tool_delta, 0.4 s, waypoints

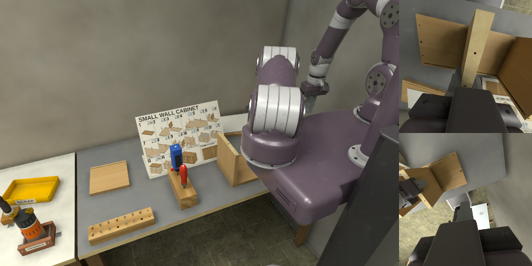R 462 536 941, 0 100 -1, 98 0 19, 0. L 270 703 953, 0 100 0, -93 0 -37, 22. Base. Camera 1659, -1 57 82, 100 2 0

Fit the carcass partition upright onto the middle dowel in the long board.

R499500500500500500500 L502501524501500500478 B500500500
